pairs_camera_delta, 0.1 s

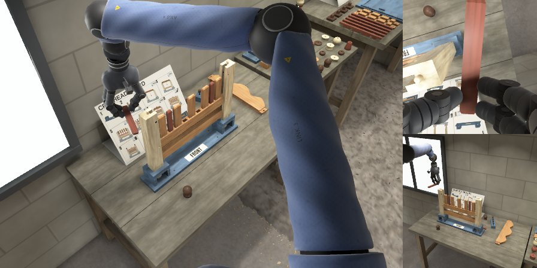R -252 -86 1085, -7 64 77, -90 29 -32, 15, tips 0 -20 176, 15 17 177, -15 17 177. Base. Camera 1889, 1 -68 -74

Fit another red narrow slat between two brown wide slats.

position x=+53 y=-7 z=-6 rotation rx=+3.9 ry=-3.3 rz=+1.7 grip=-14 thumb thumb_x=+0 thumb_y=+13 thumb_z=-5 index index_x=+0 index_y=-10 index_z=-3 middle middle_x=+0 middle_y=-10 middle_z=-3 | base forward=+0 left=+0 turn_left=+0.0
